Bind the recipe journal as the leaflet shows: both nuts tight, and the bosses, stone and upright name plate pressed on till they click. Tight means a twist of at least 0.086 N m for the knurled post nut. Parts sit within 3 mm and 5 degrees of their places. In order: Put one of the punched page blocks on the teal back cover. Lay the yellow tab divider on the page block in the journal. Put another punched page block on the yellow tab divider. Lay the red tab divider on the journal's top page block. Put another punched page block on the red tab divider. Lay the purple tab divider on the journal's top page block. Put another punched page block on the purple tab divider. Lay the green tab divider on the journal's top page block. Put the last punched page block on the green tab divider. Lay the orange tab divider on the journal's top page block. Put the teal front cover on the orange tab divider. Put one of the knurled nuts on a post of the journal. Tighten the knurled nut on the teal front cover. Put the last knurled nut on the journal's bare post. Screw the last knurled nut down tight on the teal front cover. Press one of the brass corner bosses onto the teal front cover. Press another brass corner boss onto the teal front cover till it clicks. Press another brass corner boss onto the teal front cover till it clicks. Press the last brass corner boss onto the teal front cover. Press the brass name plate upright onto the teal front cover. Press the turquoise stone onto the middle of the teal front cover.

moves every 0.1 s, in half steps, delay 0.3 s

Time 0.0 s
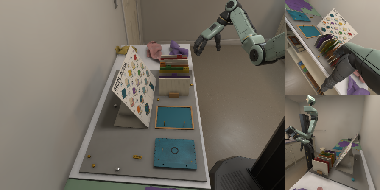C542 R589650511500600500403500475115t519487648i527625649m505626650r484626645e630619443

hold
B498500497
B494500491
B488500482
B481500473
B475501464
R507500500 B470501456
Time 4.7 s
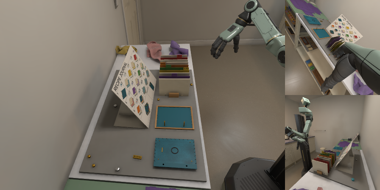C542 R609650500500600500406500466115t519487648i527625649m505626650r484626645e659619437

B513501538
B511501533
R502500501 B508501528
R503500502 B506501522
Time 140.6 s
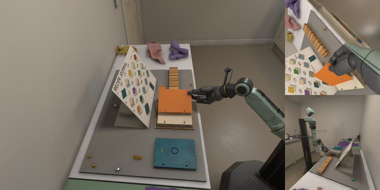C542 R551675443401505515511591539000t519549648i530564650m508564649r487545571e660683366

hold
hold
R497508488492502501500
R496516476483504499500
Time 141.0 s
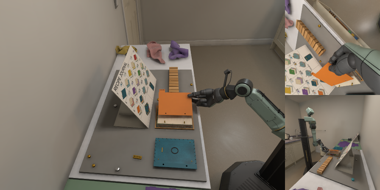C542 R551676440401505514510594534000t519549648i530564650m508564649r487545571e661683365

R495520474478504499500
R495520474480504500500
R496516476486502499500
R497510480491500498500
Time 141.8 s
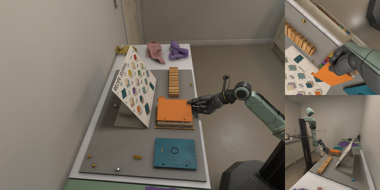C542 R549682432402509516512598516000t519549648i530564650m508564649r487545571e662683364

R500502497511500499500
R500500497512500497500
R500500497514500498500
R498500499513500500500
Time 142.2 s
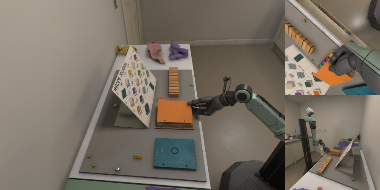C542 R549682431402509516512597521000t519549648i530564650m508564649r487545571e663683363

R498500499507500500500m499492496
hold
hold
hold
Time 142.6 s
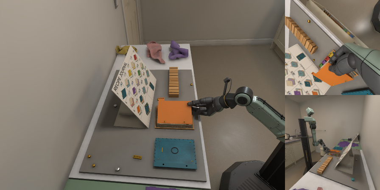C542 R549682430402508517513595530000t519549648i530564650m508564649r487545571e665683362

Rt501499500i501499499m501501500r500503509
Rt501501500r500503507
Ri500499500r500503504
Rr500502499
hold
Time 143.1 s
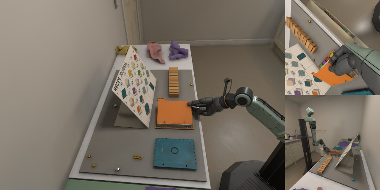C542 R549682430402508517513595530000t519547648i531564650m508564649r487546575e665683361

hold
R531504496t500502499
R558506494501500498500t500501500i500499500
R552498495500500490500t500499500i500501500
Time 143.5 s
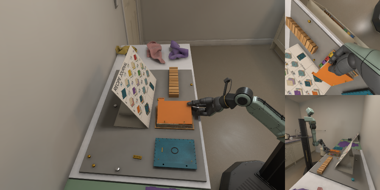C542 R549682430402508517513595530000t519547649i531565650m508565649r487549576e665683361

R528494496498500483500t500497500i500504500m500502500r500500501
R508496499t500494500i500507500m500506500r500499502
Rt500495500r500499503
R499498502501500498500m500504501
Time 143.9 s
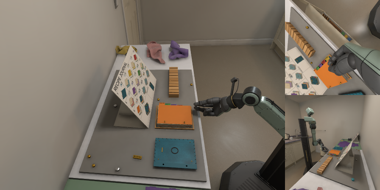C542 R559683429402513517518594530000t519547649i531565650m509565649r487549576e670683358

R500498500
Rr500500501
hold
hold
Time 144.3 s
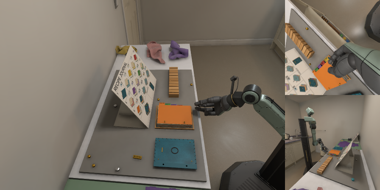C542 R559683429403517517521593530010t519542649i531571650m509571650r487548579e669683359

hold
R500500500
hold
hold
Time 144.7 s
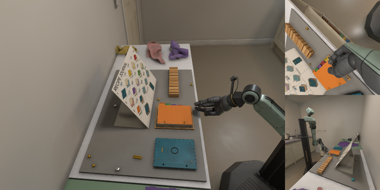C542 R559683429403517517521593530010t519541649i531571650m509571650r487548580e669683359

hold
R500494500
R500484500e499484502
R500474500e500470500
R500466500e500462500
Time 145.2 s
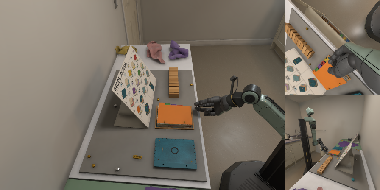C542 R559683429403517517521593530010t519541649i531571650m509571650r487548580e669683359

R500458500e499462502
R500448500e495460504
R500454500e496460502
R500462500e500460500
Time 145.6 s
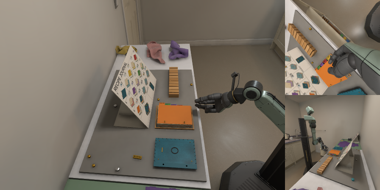C542 R559676429403517517521593529010t519541649i531571650m509571650r487548580e668678359

R500462500e500460500
R500460500e500460500
R500458500e499460502
R500460500e500460500
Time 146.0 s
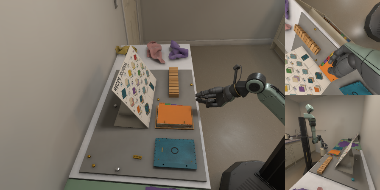C542 R559666429403517517521593530010t519541649i531571650m509571650r487548580e668669359

R500460500e500460500
R500462500e501460498
R500460500e500460500
R501462498e501460498
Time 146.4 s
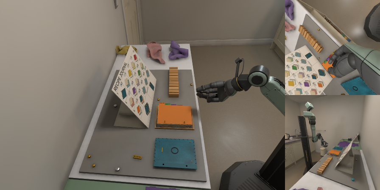C542 R559657429403517517521593530010t519541649i531571650m509571650r487548580e668660360

R500462500e501460498
R500462500e500460500
R500462500e500460500
R500460500e500460500
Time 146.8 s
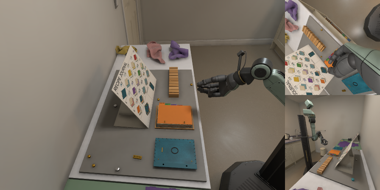C542 R559648429403517517521593529010t519541649i531571650m509571650r487548580e668651359

R500458500e499460502
R500458500e500460500
R500462500e500460500
R500466500e501460498
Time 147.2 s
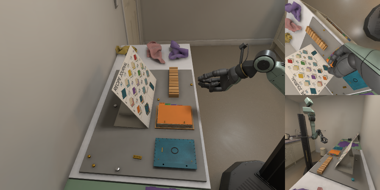C542 R559639429403517517521593530010t519541649i531571650m509571650r487548580e668642359

R500474500e505460496
R501484498e505474496
hold
hold
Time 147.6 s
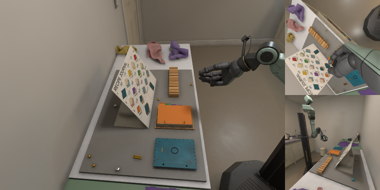C542 R559631429403517517521593530010t519541649i531571650m509571650r487548580e668634359

hold
hold
hold
Rt500499500i500502500
Rt500486503i501519501m500509501r500500503
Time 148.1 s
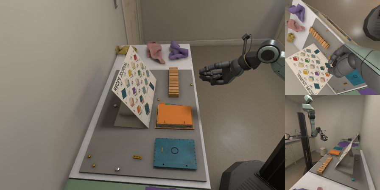C542 R559630429403517517521593530010t519541649i531571650m509571650r487548580e669630359

Rt496457501i501549496m500535500r499504521
Rt499432489i499568484m498564490r496538550
Rt500432477i496559479m497566481r494583549
Rt500456479i495534483m497550478r497594524
Rt501479485i497518488r501573494
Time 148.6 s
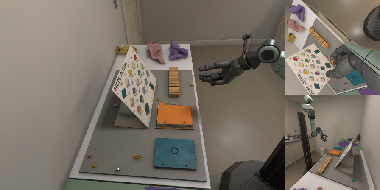C542 R559630429403517517521593530063t517516652i532603650m509592651r486549592e669630359

Ri499508493m499511492
Rt502496495r502514492
Rt501501500i500499501m500499501r500502500
R495506494501496496500t500508507i500496504m500495505r500496504
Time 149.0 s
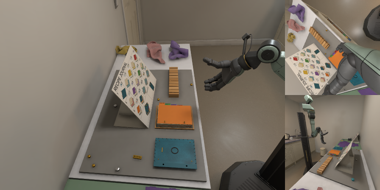C542 R559630429403517517521593530115t518459630i527652629m506653629r483648628e669630359

R488514483506492489500t500506506r500495505
R480524474509486482500t500504503i500495505m500495505r500495505
R476530466511480476500t500502502i500496504m500496504r500496503
R472534461512478474500i500501500m500499500
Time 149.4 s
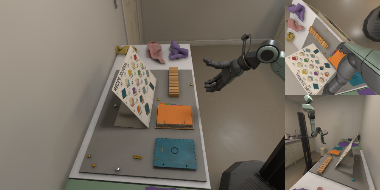C542 R558631428403519515523592531115t519461631i527652629m505652631r484652627e668630359

R471534460515478474500t500504503i500499500m500499500
R472536461514478473500t500500501i500498502m500499501
R472534461512478474500t500500499i500497502m500499501
R471534460512478474500t500503501i500496502m500498501
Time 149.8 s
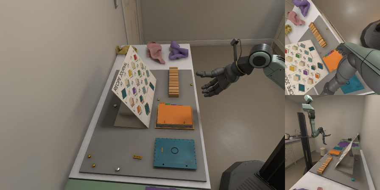C542 R553639420407535504533584543115t519465634i527649632m505648634r484647630e665630362

R471534460514478473500t500499500i500499501m500499501
R471534460514478473500t500501501i500499501
R469534458512478474500t500504502i500497502m500498501
R470534457512478474500t500499499i500501500m500501500
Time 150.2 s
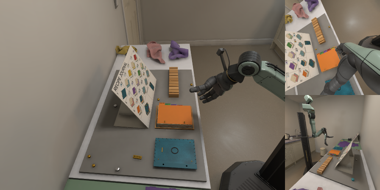C542 R547647410416554494541570558115t519467635i527645634m505647635r484647631e659630364

R469532458514478473500
R469532458514478473500m500501500
R469532458514478473500t500498499
R469534458512480474500
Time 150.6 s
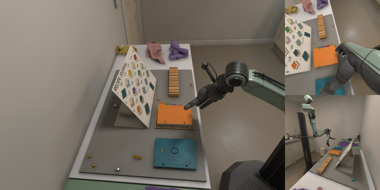C542 R541656401430571487543555572115t519468636i527645635m505646636r484647630e650629365

R470534457512480474500
R470532457514478473500
R467532457514478473500
R467534457512478474500
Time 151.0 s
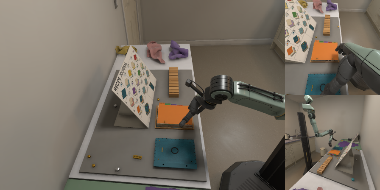C542 R535664391449585486540538584115t519465635i527647635m505647636r484647631e639627364

R469534456512478474500
R469534456514478475500
R469536456514478475500
R472536458511480476500
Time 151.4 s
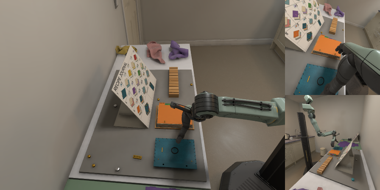C542 R529672382470595489531521593115t519465635i527647635m505647636r484647631e627623361

R474534462510482477500
R477532467509484482500
R483528477507488488500
R491522485503494492500
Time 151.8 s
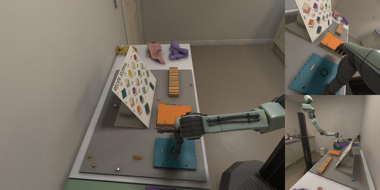C542 R523680373490599495518506598115t519465635i527647635m505647636r484647631e614617356

hold
hold
hold
hold
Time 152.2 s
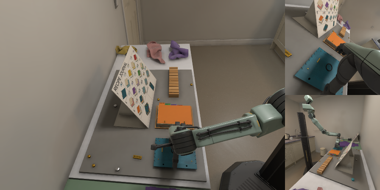C542 R520686368500600500511500599115t519465635i527647635m505647636r484647631e604610351

R498518499
R498534499501500498500
R498534499
R498526499
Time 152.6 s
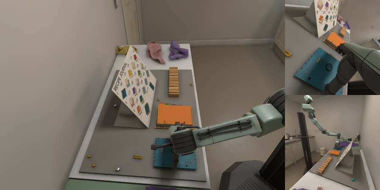C542 R520686368499600499511501599115t519465635i527647635m505647636r484647630e604610351

R500524500
R502522501
R500512500
hold
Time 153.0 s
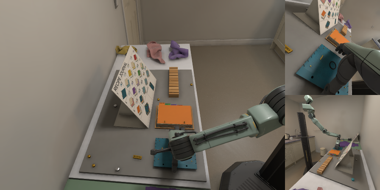C542 R520694368501600500511500599115t519465635i527647635m505647636r484647631e600607351

hold
hold
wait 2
R502500501
hold
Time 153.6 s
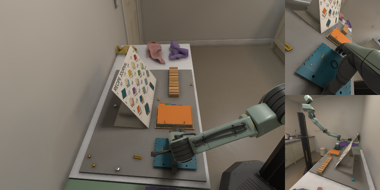C542 R520696368500600500511500599115t519465635i527647635m505647636r484647631e599605350

hold
R501498498
hold
R500500500
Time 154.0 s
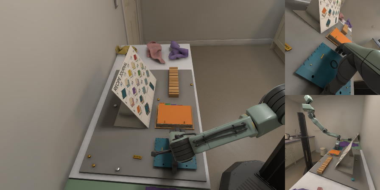C542 R520696368500600500511500599115t519465635i527647635m505647636r484647631e599606351

Rt500503502i500495504m500496503r500498502
Rt500507504i500491507m500492506r500494505
Rt500510506i500489508m500490508r500491508
Rt500510506i500488508m500489508r500489508
Rt500504503i500491506m500489507r500489508
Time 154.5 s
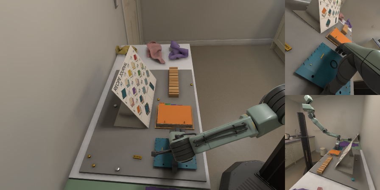C542 R520696368500600500511500599115t519465635i527646635m505646636r484647631e599606351

Rt500495497i500496502m500499500
Rt500499499i500495501m500499498r500499500
Rt500507503i500494501m500500498r500498500
Rt500511505m500498500r500499500
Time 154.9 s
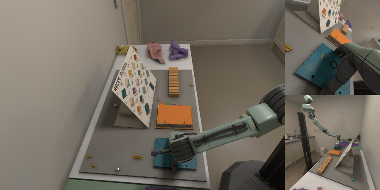C542 R520696369500600500511500599115t519471639i527637643m505636645r484636640e599606351

Rt499510504i500493503m500495502r500501500
Rt498511503i500489505m500493503
Rt497509503r500498500
Ri500487505r500497501
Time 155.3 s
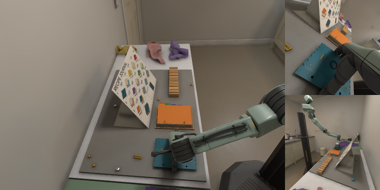C542 R520696368500600500511500599115t520472640i527636643m505636644r484635641e599606350

R500490500
R500468500r500498500
R500450503
R502442504
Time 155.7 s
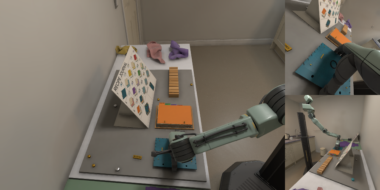C542 R520695368500600500511499599115t520474640i527637643m505636645r484636640e599606350

R504444518r501500500
R505456542503500500500
R506472568
R508488587504500498500
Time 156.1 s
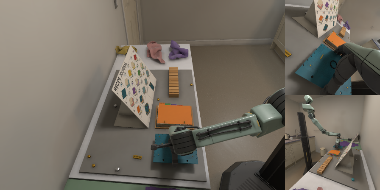C542 R520684369500600500511500599115t520473640i527636643m505635645r484636640e604610351

R511494597506500499500
R513496598506500499500
R511498597506500499500
R512498595507502500500
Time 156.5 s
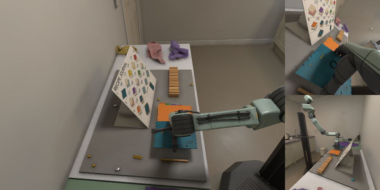C542 R522679385501600502511498599115t520473640i527636643m505635645r484637639e607613357

R510502591
R510506586
R509508580
R510510579
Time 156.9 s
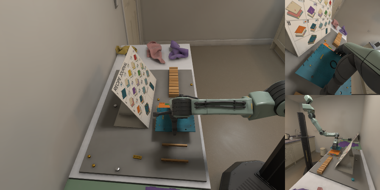C542 R525679407501600506511494599115t520473640i527636643m505635645r484637639e610614365

R509508567
R507506550
R502504530
R501500511
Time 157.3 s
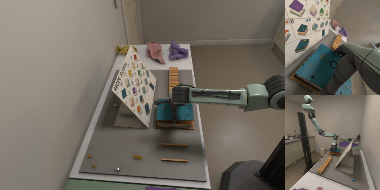C542 R527681425501600506512494599115t520473640i527636643m505635645r485637639e610614372

hold
Ri500489504r499498501
hold
R499504492503500502500
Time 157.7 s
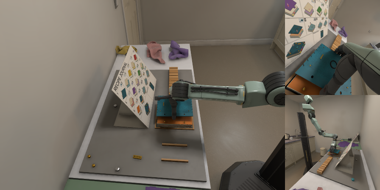C542 R527682431501600506512494599115t520473640i527636643m505635645r485637639e610613375

R498514476502498507500
R499518469502498507500
R500514474502500507500
R499510484
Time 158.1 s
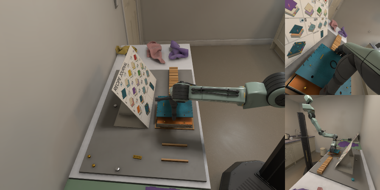C542 R527683429499600508511493599115t520473640i527636643m505635645r484636640e610614375

R499510494
R498510499497500500500
R500510500
R500512500497500500500
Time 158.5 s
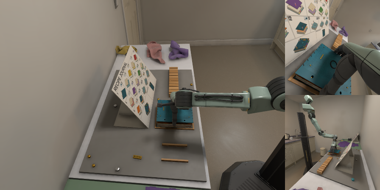C542 R527686424495600509511492599115t520473640i527636643m505635645r484636640e613616372

R500514500494500501500
R500512500494500501500
R502506501
hold
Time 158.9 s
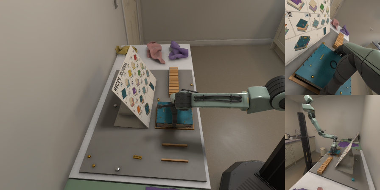C542 R526689424495600506511494599115t520473640i527636643m505635645r484636640e612615372

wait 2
Rt497505502i500495502m500496501r500499500
Rt501500500i500500501m500500501r500500501
Rt500499500i500501500m500501500r500501500
Rt500499499i500500499m500501499r500501499
